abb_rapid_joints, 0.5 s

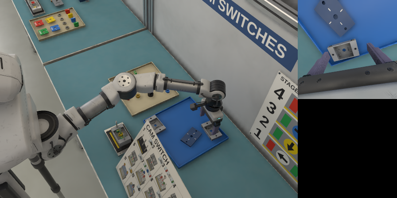R joints -23 102 101 54 -106 -89 -30, 909 -40 61, -1 0 -100, -2 100 0, 100. Torso joints 638. Base. Camera 402 -658 1153, 22 60 -77, 94 -34 0
MoveAbsJ [-23.0,101.8,101.2,53.6,-106.4,-88.5,-30.3], vmax, fine, tool0;
g_MoveTo 99.6;
Set_torso [638.2];
Set_base [0.0,0.0,0.0];

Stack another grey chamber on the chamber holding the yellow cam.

MoveAbsJ [-18.3,100.1,102.3,46.7,-105.8,-88.0,-32.0], vmax, fine, tool0;
